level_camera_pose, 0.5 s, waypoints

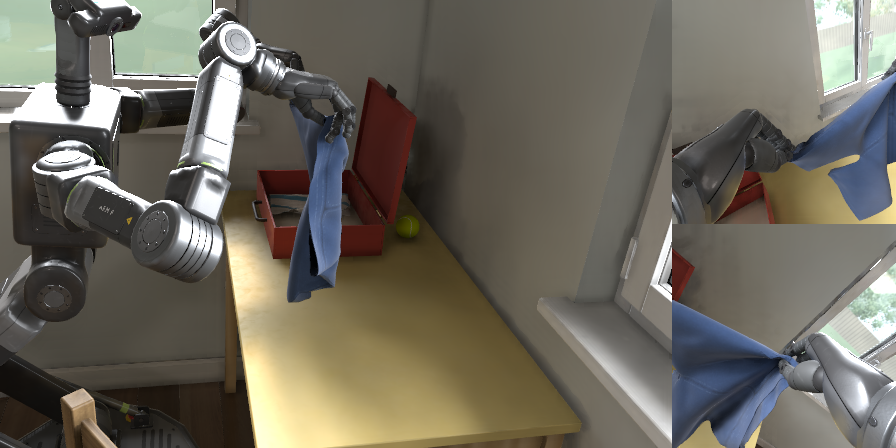R 14 341 1080, 40 91 10, 86 -41 30, 0, tips 22 64 115, 20 86 129, 4 43 124, -13 69 122, -27 71 110. L -60 364 1384, 39 81 -43, -91 41 -7, 0, tips 15 -43 124, 24 -48 125, 5 -48 127, -13 -47 122, -28 -49 109. Base. Camera 818, 3 43 90, 100 -8 0
R504585520540591510586459530000t500500500i500500500m500500500r500500500l500500500 L485591596539581457409541493000t500500500i500500500m500500500r500500500l500500500 B500500500

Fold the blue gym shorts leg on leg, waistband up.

R496589525539591510587459530000t496502499i500502499m500497497 L487595603539582457409541494000t503475489i495515493m500508495r500499500l500499500
